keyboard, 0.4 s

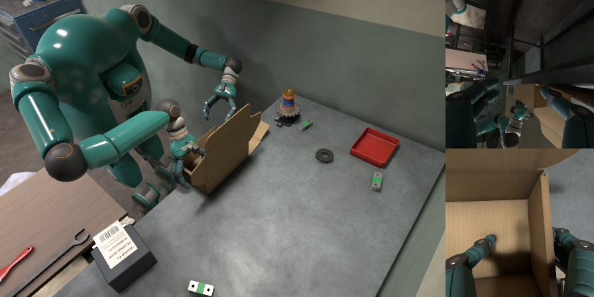R -167 740 590, 20 93 -30, -67 -9 -73, 79, tips 0 -49 145, 12 48 147, -12 47 147. L -99 745 875, -34 45 -83, 93 0 -38, 67, tips 0 43 145, 12 -41 146, -12 -42 147. Base. Camera 1614, -7 72 69, 99 10 0

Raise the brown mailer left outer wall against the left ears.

R> f1 z7 L> d11 f46 s28 k4 q3 j2
